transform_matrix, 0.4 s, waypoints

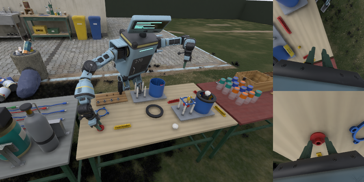R 387 -657 26, 15 31 -94, -89 45 0, 42. L 408 313 271, 0 0 -100, -51 86 0, 23. Base. Camera 1024 -860 833, -61 53 -59, 63 78 4
right matrix: -0.424 -0.892 0.155 0.387 -0.838 0.451 0.307 -0.657 -0.344 0.001 -0.939 0.026; gripper: 0.042
left matrix: -0.862 -0.507 0.003 0.408 -0.507 0.862 -0.001 0.313 -0.002 -0.002 -1.000 0.271; gripper: 0.023
base: 0.000 0.000 0.000

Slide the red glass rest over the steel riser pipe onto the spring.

right matrix: -0.423 -0.892 0.158 0.386 -0.843 0.452 0.292 -0.657 -0.332 -0.010 -0.943 0.024; gripper: 0.018
left matrix: -0.862 -0.507 0.003 0.408 -0.507 0.862 -0.002 0.313 -0.002 -0.003 -1.000 0.272
